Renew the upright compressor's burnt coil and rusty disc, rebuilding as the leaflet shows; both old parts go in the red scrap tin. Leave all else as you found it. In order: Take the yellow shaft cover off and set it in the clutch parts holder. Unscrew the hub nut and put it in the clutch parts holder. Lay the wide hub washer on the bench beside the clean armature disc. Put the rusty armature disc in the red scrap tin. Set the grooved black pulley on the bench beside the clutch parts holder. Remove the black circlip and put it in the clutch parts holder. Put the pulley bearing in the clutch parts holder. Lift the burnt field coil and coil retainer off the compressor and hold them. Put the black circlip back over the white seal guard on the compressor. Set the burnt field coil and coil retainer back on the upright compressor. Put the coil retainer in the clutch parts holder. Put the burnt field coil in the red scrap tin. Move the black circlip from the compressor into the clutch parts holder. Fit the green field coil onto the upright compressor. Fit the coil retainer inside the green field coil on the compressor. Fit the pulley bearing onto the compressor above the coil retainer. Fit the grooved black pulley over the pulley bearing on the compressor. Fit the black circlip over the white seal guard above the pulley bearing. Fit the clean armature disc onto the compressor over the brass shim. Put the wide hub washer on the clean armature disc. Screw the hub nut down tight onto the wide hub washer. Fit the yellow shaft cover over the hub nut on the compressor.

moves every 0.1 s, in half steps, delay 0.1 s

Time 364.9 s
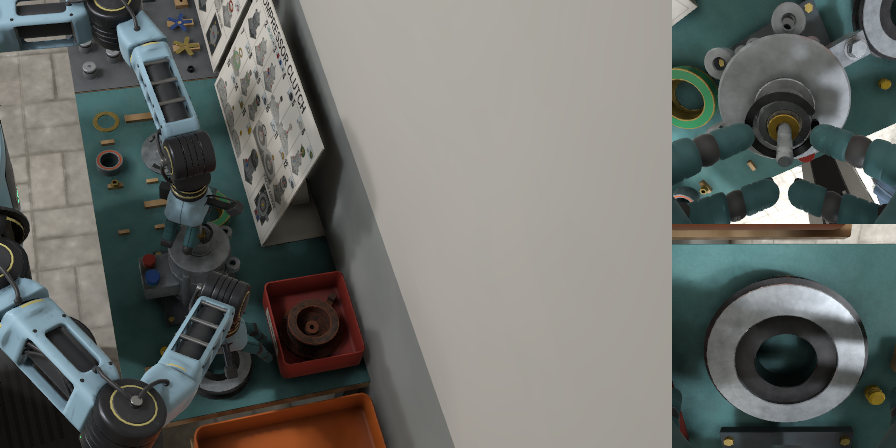C556 R498876426500600500404500472111t519418621i519583620m481583621r481418621e469792361 L481843469500600500476500403031t519522609i519475610m481490605r481510604e444784536

L492408504t500494497i500511494r500500501
L481422513500494500500
L466446528500488500500
L449488545500480500500
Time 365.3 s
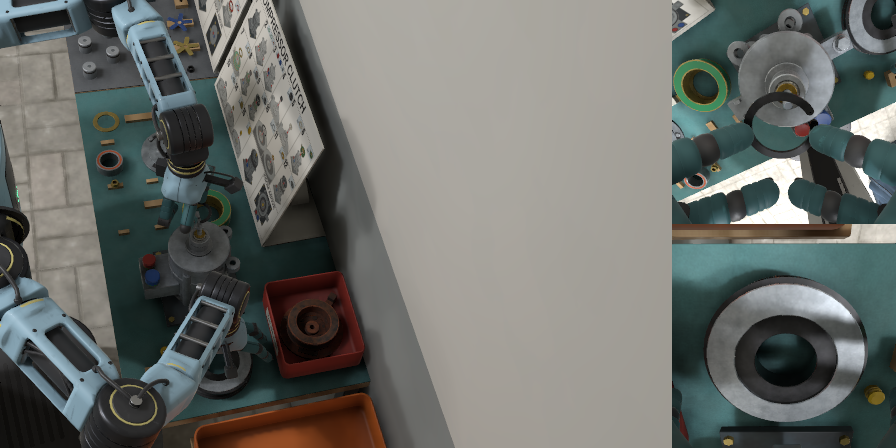C556 R498876425500600500404500472111t519418621i519583620m481583621r481418621e469792361 L479828470500600500478500402031t519522609i519475610m481490605r481511605e442778537

L436528560500476500500
L430560566500472503500
L428580565500472503500
L429590563500472503500
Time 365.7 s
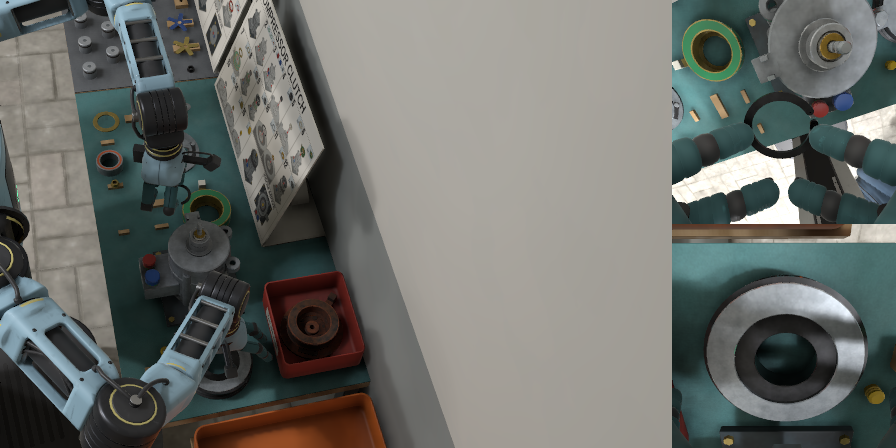C556 R498876426500600500404500472111t519418621i519583620m481583621r481418621e469792361 L469833480501600500493500400031t519522609i519475610m481490605r481511605e438778548

L430594561500474503500
L432594560502476501500e462534559
Re503498502 L434594559502476501500e461534556
L434596559500476500500e459536552
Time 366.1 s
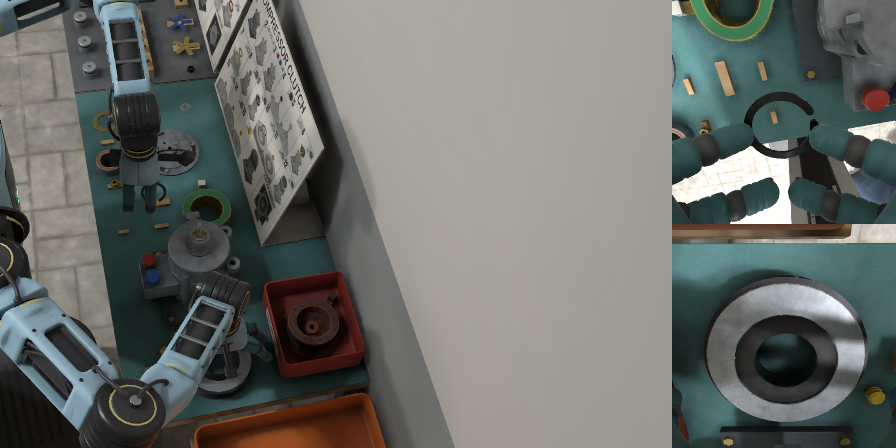C556 R498876426500600500404500472111t519418621i519583620m481583621r481418621e469792361 L457850490501600500508500400031t519522609i519475610m481490605r481511605e432785560

L436594557499476502500
L441596554500476500500
L448596547500480500500
L463594533502486501500
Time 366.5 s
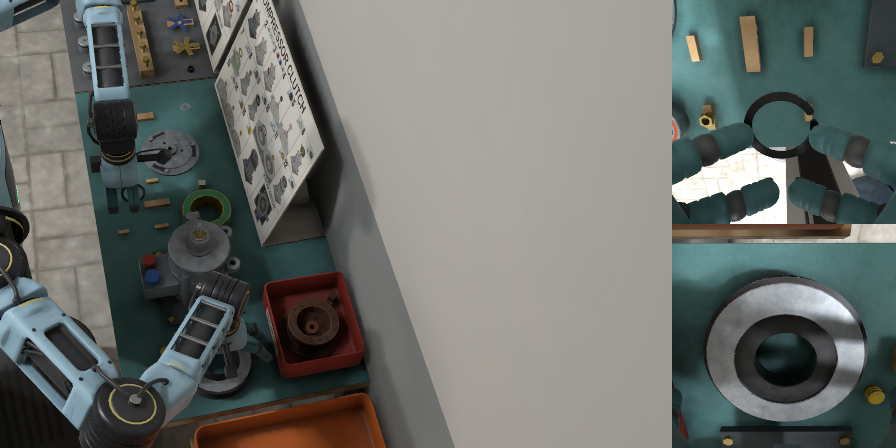C556 R498876426500600500404500472111t519418621i519583620m481583621r481418621e469792361 L447867500500600500523500403031t519522609i519475610m481490605r481511605e423792569

L475590519502492501500
L487578508
L495564504
L497540500
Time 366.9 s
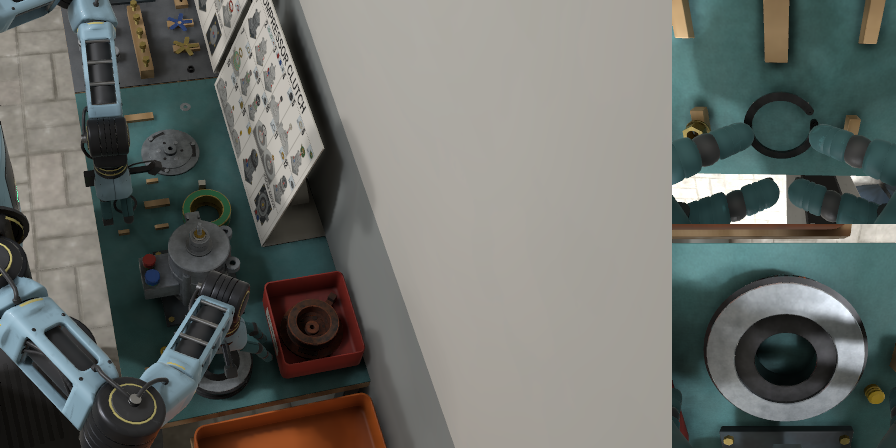C556 R498876426500600500404500472111t519418621i519583620m481583621r481418621e469792361 L443884503499600500528500404031t519522609i519475610m481490605r481511605e420801571

L497518500
Lt500495498i500512493
hold
hold
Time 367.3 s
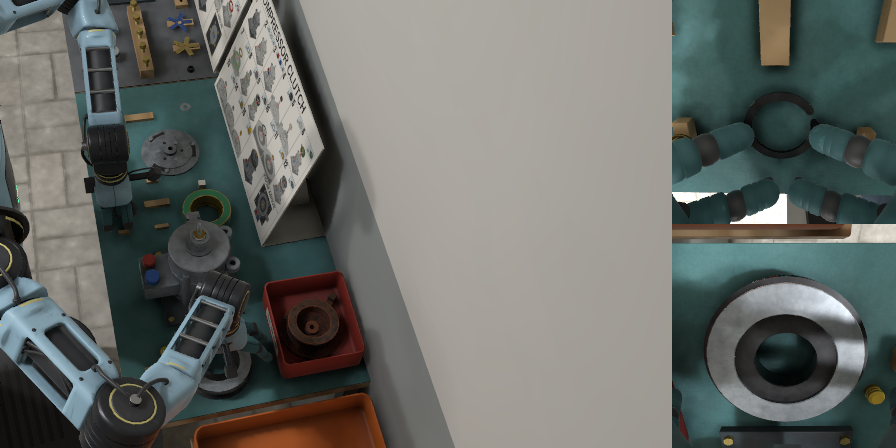C556 R498876426500600500404500472111t519418621i519583620m481583621r481418621e469792361 L443886503500600500528500404031t519522609i519475610m481490605r481511605e420802570

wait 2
L500500500
hold
L500500500
hold
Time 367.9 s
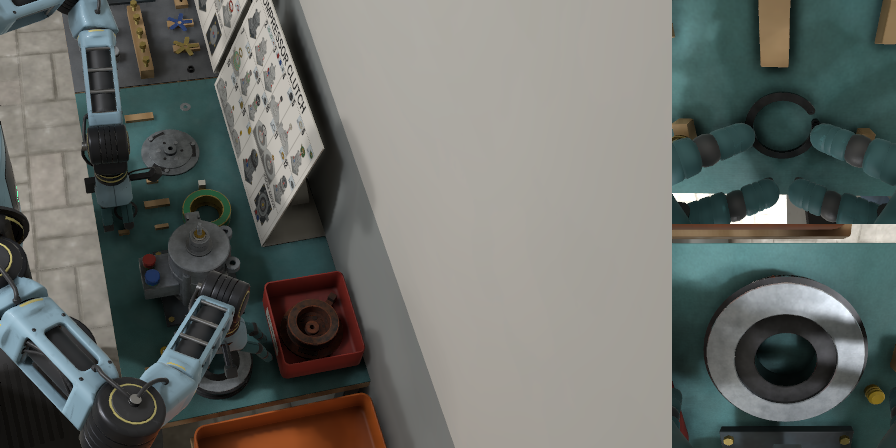C556 R498876426500600500404500472111t519418621i519583620m481583621r481418621e469792361 L443886503500600500528500404031t519523610i519476609m481490605r481511605e421802570

hold
R497518500t499511507i500489507m500490507r500511508 L499502502t500496498i500506497
R496534499t499512508i500488508m500488508r500512509 L499504502500498500500t500499500i500501500
R496532499t500512508r500512508 Lt500502500i500499501m500498500r500502500
Rt500512505i500488506m500486506r500514505 L497498500500500500500t500504501i500498502m500496500r500504500
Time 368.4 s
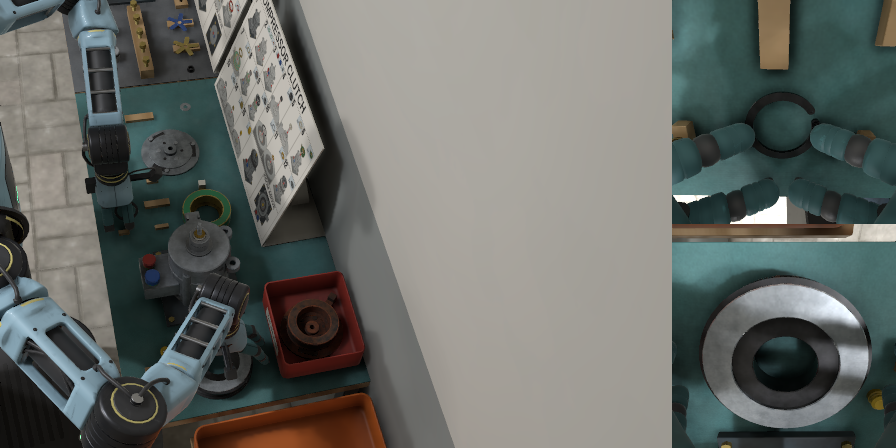C556 R498879426499600500404500472111t518427627i519575626m481575626r481427627e470793362 L443887503500600500528500404031t519523610i519475610m481490605r481511605e421803570

Rt500513503i500488504m500486504r500515503 L497478500t500507504i500492507m500488504r500513504
R497500500t500508502i500488503m500488503r500510502 L497456500t500505502i500489508m500486505r500514505
Rt500504502i500492503m500492503r500508503 L497438500t500502501i500496502m500488505r500512505
Rt500518506i500469507m500469507r500530507 L496436499i500503497m500492504
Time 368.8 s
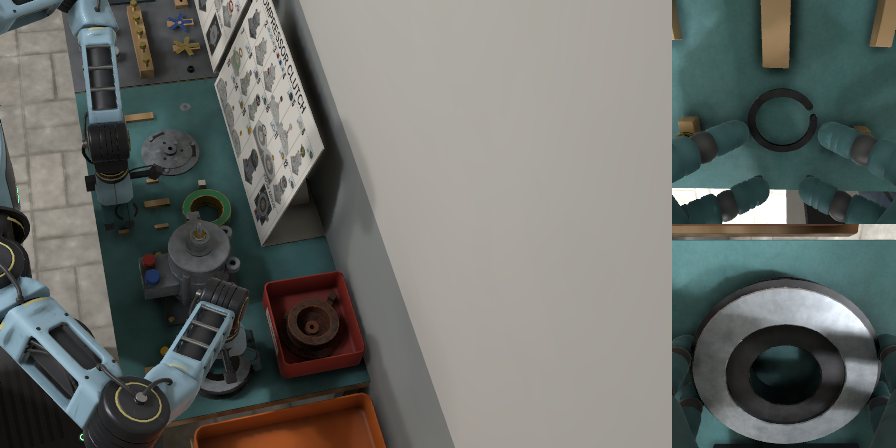C556 R498881426500600500404500472111t519434630i519568629m481568629r481434629e470794362 L443883503500600500528500404043t519528612i519470615m481481608r481520608e420801571

Rt500535505i500448504m500447504r500554503 L498454499r500504502
Rt500539504i500442501m500441501r500560500
Ri500443501r500560500
Ri500442501 L497500500
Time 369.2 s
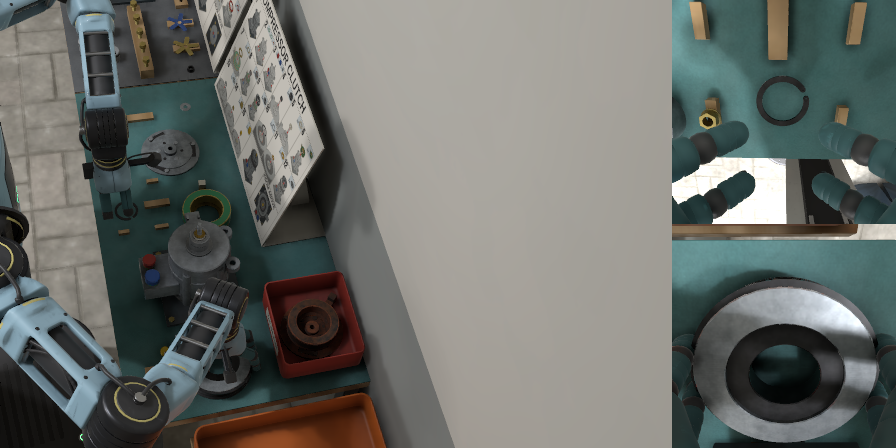C556 R498880426500600500404500472111t519436631i519566630m481566630r481435631e470794362 L443875503500600500528500404040t519528612i519472612m481473611r481527611e420797572

Rr500559499
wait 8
R498500499
R497492498
R497480498
R496454495
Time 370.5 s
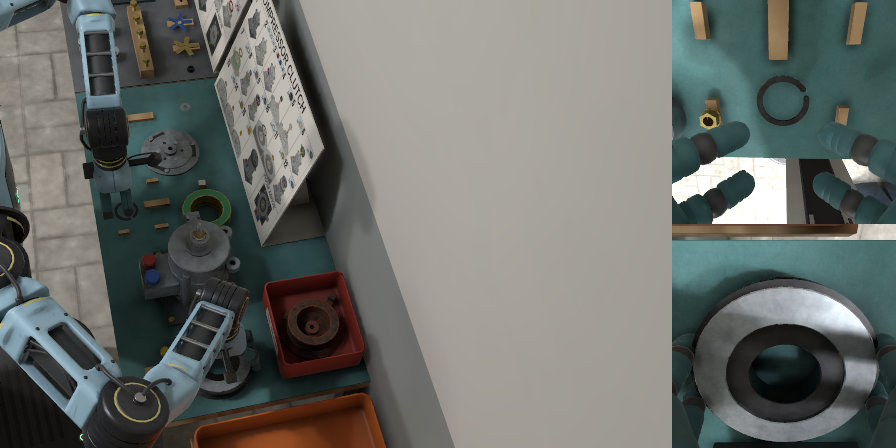C556 R498880425499600500404500472111t519436631i519566630m481566630r481436631e470794362 L443875503500600500528500404040t519528612i519472612m481473611r481527611e420797572

R497424493
R495398489
R495372487
R494360484
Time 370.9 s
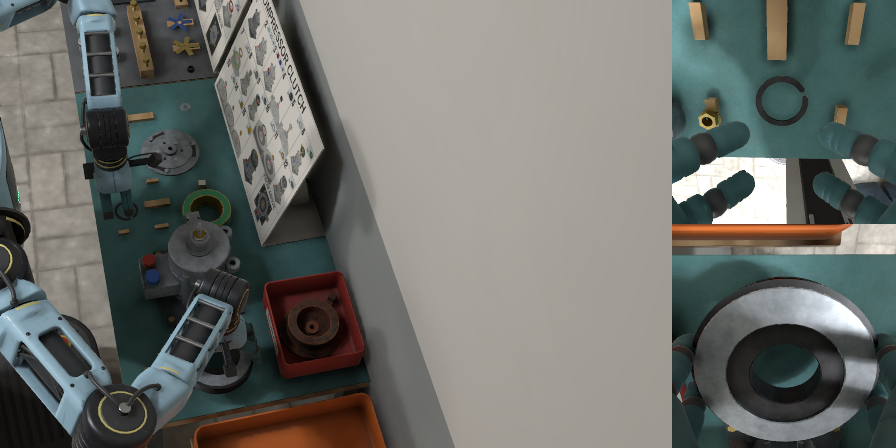C556 R498868424500600500404500472111t519436631i519566630m481566630r481436631e466791358 L443875503500600500528500404040t519528612i519472612m481473611r481527611e420797572

R493358483
R493360483
R493362483
R494372484
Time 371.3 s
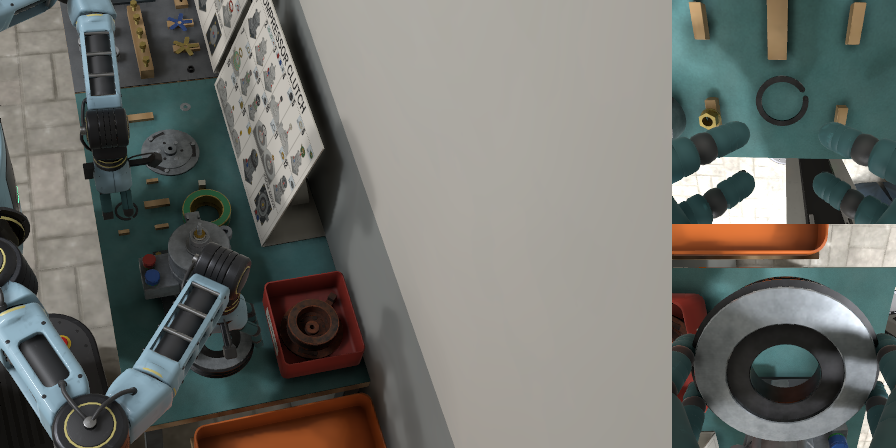C556 R497844420500600501404500472111t519436631i519566630m481566630r481436631e461788353 L443875503500600500528500404040t519528612i519472612m481473611r481527611e419797572

R493386485e494476498
R495414489
R496438492
R497466498
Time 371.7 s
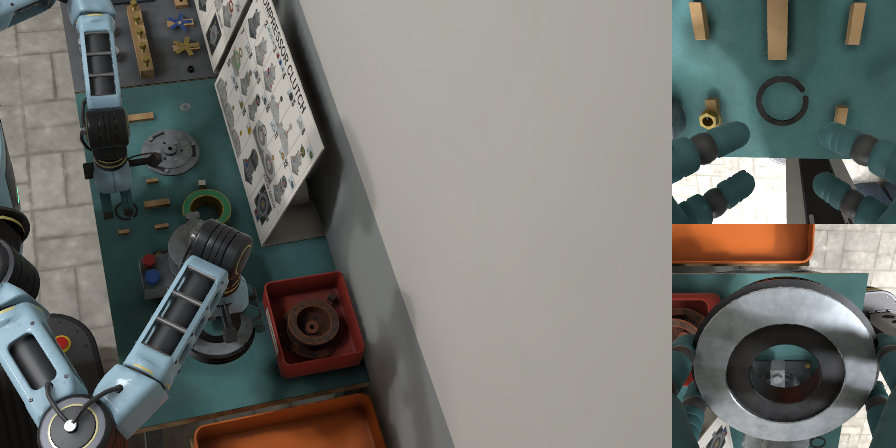C556 R497826417500600500404500472111t519436631i519566630m481566630r481436631e459784352 L443875503500600500528500404040t519528612i519472612m481473611r481527611e420797572

hold
hold
hold
hold
hold
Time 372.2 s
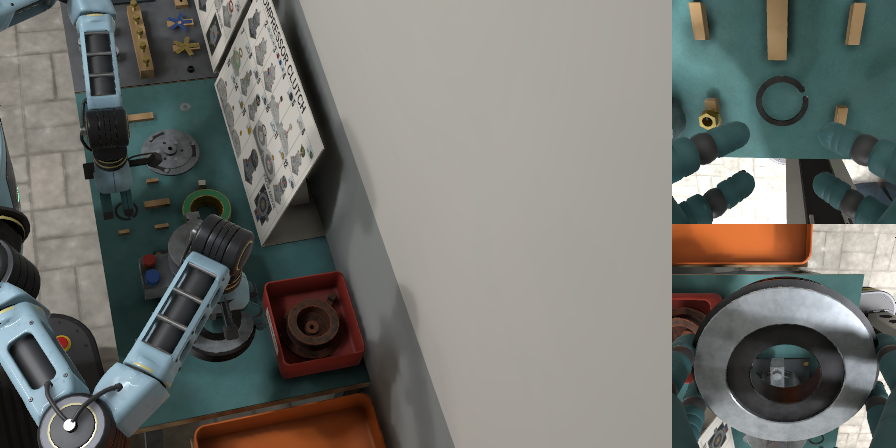C556 R497825417500600500404500472111t519436631i519566630m481566630r481436631e459784352 L443875503500600500528500404040t519528612i519472612m481473611r481527611e420797572

hold
Rt499537504i501443501m501442501r501559499
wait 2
Lt500503502i500497502m500496503r500503503
Lt500518511i500481511m500481512r500519512
Lt500538513i500456512m500455512r500545512
Lt500554503i500445503m500445503r500555503
Ri501443501m501441501r501558499 Lt500547491i500453493m500452493r500548493
Ri501443501m501441501r501558499 Lt500529489i500472490
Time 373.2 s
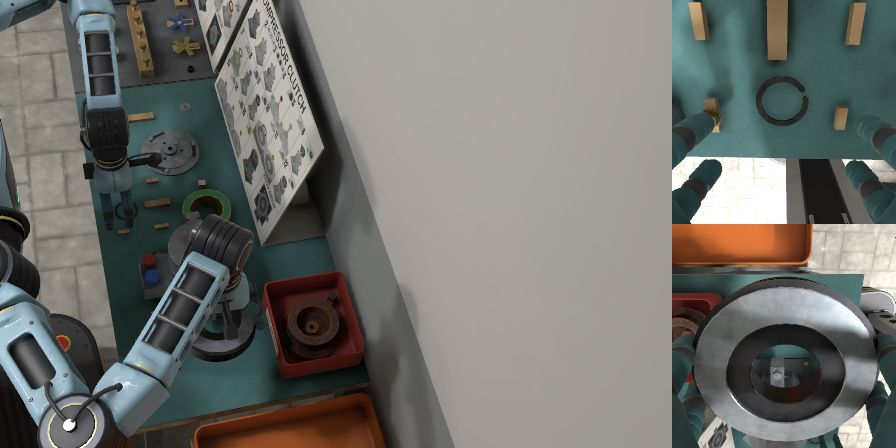C556 R497825417500600500404500472111t519436631i519566630m481566630r481436631e459784352 L443875503500600500528500404112t519574624i519429624m481429624r481571624e420797572

Ri501443501m501441501r501558499 Lt500514491i500483490m500484490r500517490
Ri501443501m501441500r501558499 Lt500507495
Ri501443501m501441500r501558499
Ri501443501m501441500r501558499 L506498502498508499500t500487508i500513508m500513508r500487508
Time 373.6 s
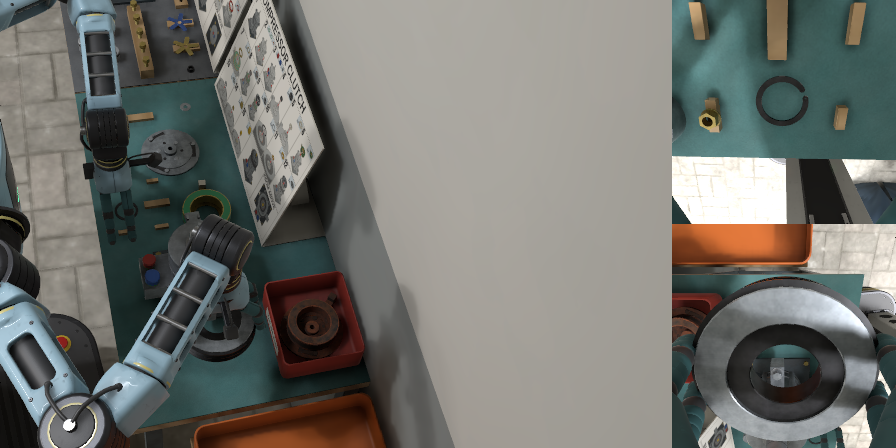C556 R497825417500600500404500472111t519436631i519566630m481566630r481436631e459784352 L443875503500600500528500404112t519594613i519408615m481410616r481593614e420797572

Ri501443501m501441500r501558499 L525496503498522499500i500513509r500487509
Ri501443501m501441500r501558499 L541494504500534500500i500513508m500513508r500487508
Ri501443501m501441500r501558499 L550494505500540500500t500488508i500511507m500511507r500488508e519480487
Ri501443501m501441500r501558499 L551494504500542500500t500487508i500510506m500513508r500489507e521480483
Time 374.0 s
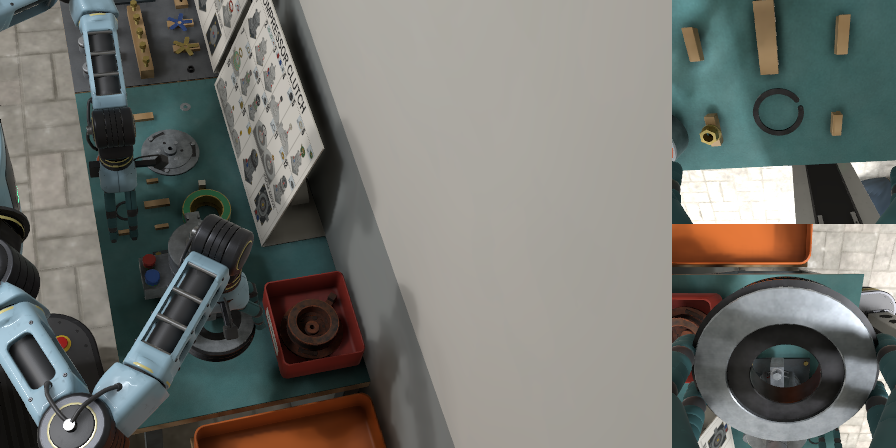C556 R497825417500600500404500472111t519436631i519566630m481566630r481436631e459784352 L447875503500600500518500402112t519582621i519418622m481420623r481583621e421796571

Ri501443501m501441500r501558499 L551494504498542499500t500488508i500513508m500512507r500488508e519486484
Ri501443501m501441500r501558499 L551494504500542497500t500488505i500513506m500511504r500487506
Ri501443501m501441500r501558499 L553492505500542497500t500496503i500511504m500505502r500491504
Ri501443501m501441500r501558499 L553492505501542498500t500496501i500504502m500504501
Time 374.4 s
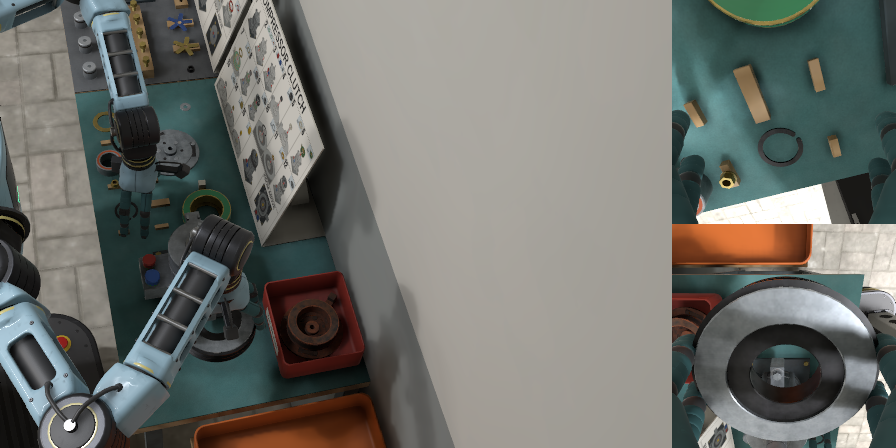C556 R497825417500600500404500472111t519436631i519566630m481566630r481436631e459784352 L456874504499600500492500400112t519568630i519431629m481433630r481570629e424793569

Ri501443501m501441500r501558499 L551494504500542500500t500497501i500503501r500496501
Ri501443501m501441500r501558499 L551496504500542500500t500493502i500509503m500509503r500490503
Ri501443501m501441500r501558499 L551496504498542499500t500499500i500501500m500501500r500498500
Ri501443501m501441500r501558499 L551496504500542497500t500492502i500513503m500513503r500487503
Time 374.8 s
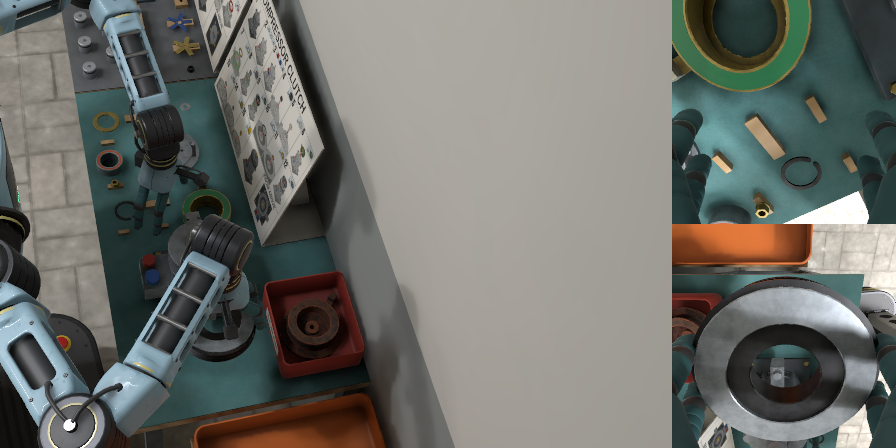C556 R497825417500600500404500472111t519436631i519566630m481566630r481436631e459784352 L467873505499600500463500407106t519561632i519439632m481439632r481561632e428793565

Rt499538504i501443501m501441500r502558499 L551496504500542497500t500502499i500497499m500497499r500502499
Ri502443501m502441500r502558499 L551498504500542497500t500502499r500503499
Ri502443501m502441500r502558499 L551500504498542499500i500494498
Ri502443501m502441501r502558499 L551504504500542500500
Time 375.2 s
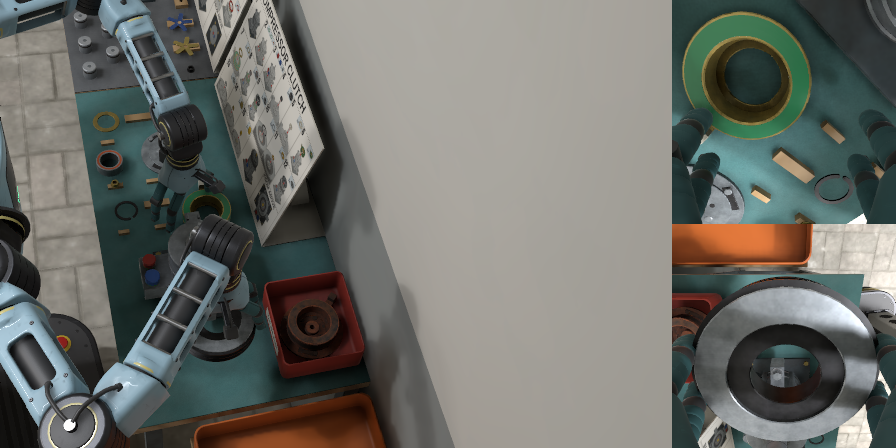C556 R497825417500600500404500472111t519436631i519566630m481566630r481436631e459784352 L477873505500600500441500419106t519562632i519440632m481440632r481560632e431793561

Ri502443501m502441501r502558499 L551508507501542498500
Ri502443501m502441500r502558499 L541508504500534497500
Ri502443501m502441500r502558499 L522504503500520497500
Ri502443501m502441500r502558499 L506500502
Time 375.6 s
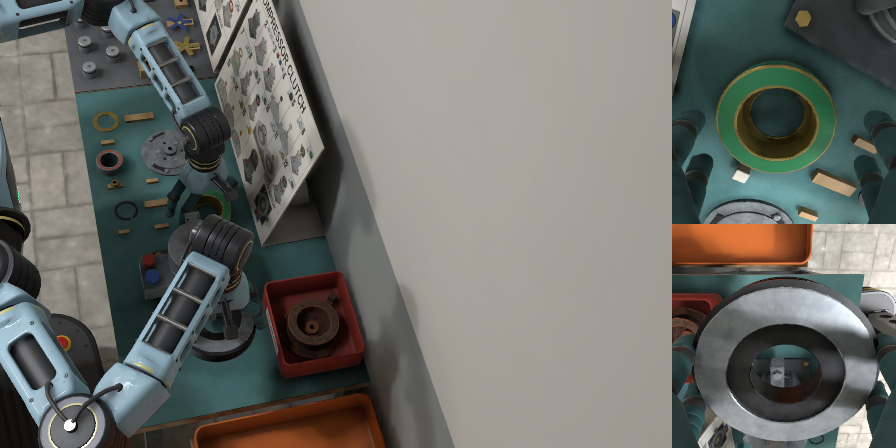C556 R497825417500600500404500472111t519436631i519566630m481566630r481436631e459784352 L486874506499600500424499435109t519563631i519438631m481438632r481562631e434795557

Ri502443501m502441500r502558499
Ri502443501m502441500r502558499
Ri502443501m502441500r502558499
Ri502443501m502441500r502558499 L497500500
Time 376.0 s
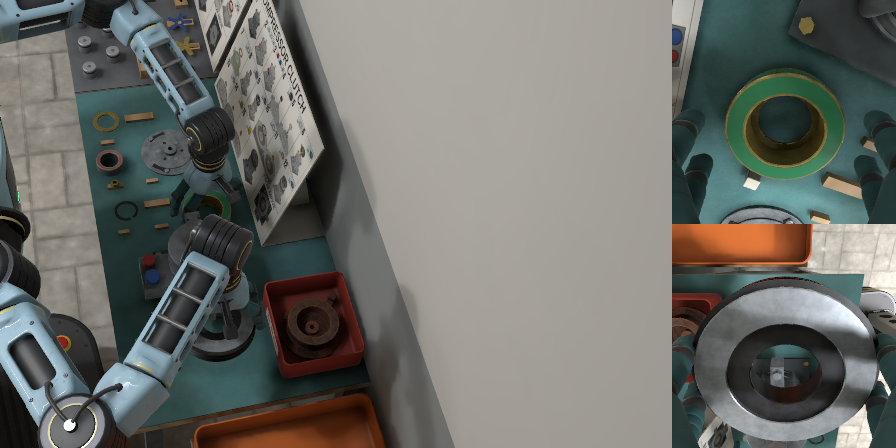C556 R497825417500600500404500472111t519436631i519566630m481566630r481436631e459784352 L486874506500600500423500437109t519563631i519438631m481438632r481562631e434795557

Ri502443501m502441500r502558499 L498502499
Ri502443501m502441500r502558499 L497516498
Ri502443501m502441500r502558499 L496536499
Ri502443501m502441500r502558499 L496542499
Ri502443501m502441500r502558499 L496528502
